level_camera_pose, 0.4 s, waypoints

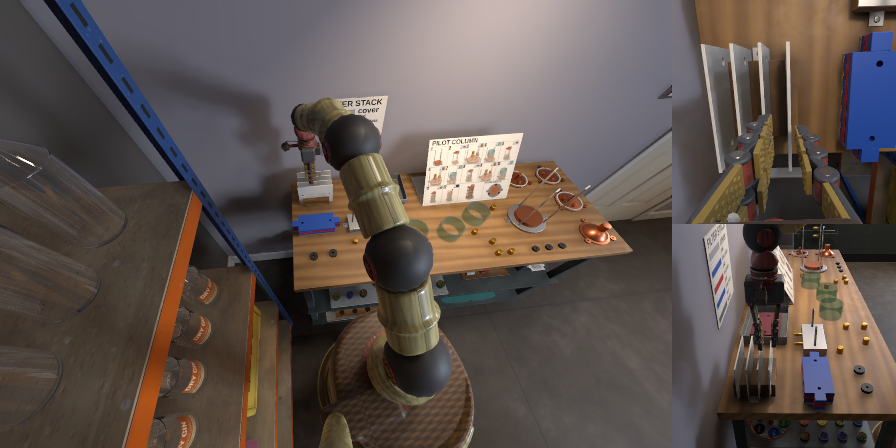R -104 754 739, 0 100 0, 13 0 -99, 22. Base. Camera 924, 0 83 55, 100 0 0
R474688435500600500513500401022 B500500500

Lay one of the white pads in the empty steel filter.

R475700433500600500513500401017
